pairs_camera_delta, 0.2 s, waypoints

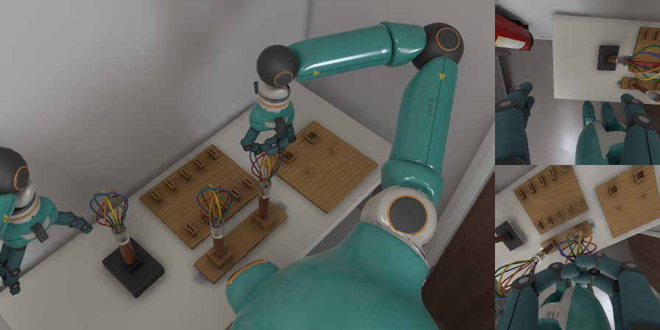R 42 -30 1094, -4 60 80, 93 -28 25, 0, tips 0 -5 126, 12 5 128, -12 -1 128. L -337 152 894, -2 60 80, 70 -57 44, 126, tips 0 75 145, 12 -74 147, -12 -74 147. Base. Camera 1155, 0 -60 -80

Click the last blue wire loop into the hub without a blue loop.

R: position x=+2 y=+7 z=+11 rotation rx=-0.5 ry=+0.5 rz=-0.4 thumb thumb_x=+0 thumb_y=+14 thumb_z=-8 index index_x=+0 index_y=-14 index_z=-5 middle middle_x=+0 middle_y=-8 middle_z=-5 | L: position x=+0 y=-1 z=+0 | base forward=+0 left=+0 turn_left=+0.0
